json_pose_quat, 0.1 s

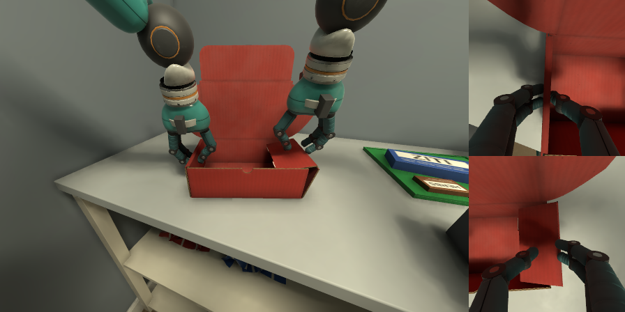R 523 -142 924, 34 -4 -94, -1 -100 4, 27, tips 0 -22 145, 12 21 147, -12 24 147. L 532 93 883, 28 0 -96, -2 -100 0, 3, tips 0 10 145, 12 -10 146, -12 -10 146. Base. Head 0 28. Camera 199 0 1066, 88 0 -47, 0 -100 0
{"right": {"position": [0.523, -0.142, 0.924], "rotation": [0.020, 0.985, -0.002, 0.174], "gripper": 0.027, "thumb": [0.000, -0.022, 0.145], "index": [0.012, 0.021, 0.147], "middle": [-0.012, 0.024, 0.147]}, "left": {"position": [0.532, 0.093, 0.883], "rotation": [0.001, -0.990, 0.008, -0.141], "gripper": 0.003, "thumb": [0.000, 0.010, 0.145], "index": [0.012, -0.010, 0.146], "middle": [-0.012, -0.010, 0.146]}, "base": [0.000, 0.000, 0.000], "head": [0.002, 0.488]}

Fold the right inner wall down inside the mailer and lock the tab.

{"right": {"position": [0.524, -0.142, 0.923], "index": [0.012, 0.021, 0.146], "middle": [-0.012, 0.022, 0.147]}, "left": {"position": [0.531, 0.094, 0.876], "rotation": [0.000, -0.990, 0.008, -0.138], "gripper": 0.000, "thumb": [0.000, -0.019, 0.126], "index": [0.012, 0.017, 0.131], "middle": [-0.012, 0.014, 0.133]}}
